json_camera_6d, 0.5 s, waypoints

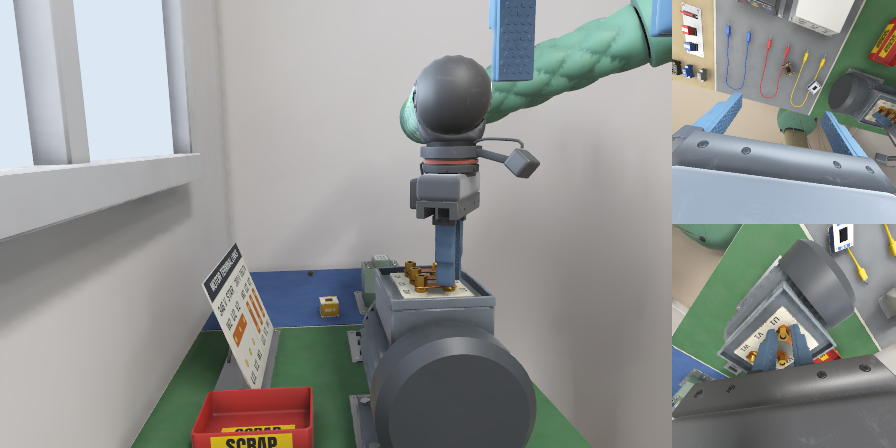R 137 59 599, 2 99 17, -46 16 -87, 20. L 103 -80 210, 3 99 17, -11 -16 98, 110. Base. Camera 389, -3 -99 -16
{"right": {"position": [0.137, 0.059, 0.599], "rotation": [0.886, 0.058, -0.460, -0.463, 0.160, -0.872], "gripper": 0.020}, "left": {"position": [0.103, -0.080, 0.210], "rotation": [-0.994, 0.046, -0.101, -0.107, -0.161, 0.981], "gripper": 0.110}, "base": [0.000, 0.000, 0.000]}

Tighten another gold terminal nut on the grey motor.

{"right": {"position": [0.137, 0.058, 0.600], "rotation": [0.985, 0.003, -0.172, -0.170, 0.170, -0.971], "gripper": 0.000}, "left": {"position": [0.103, -0.081, 0.211], "rotation": [-0.994, 0.045, -0.101, -0.107, -0.161, 0.981], "gripper": 0.110}, "base": [0.000, 0.000, 0.000]}
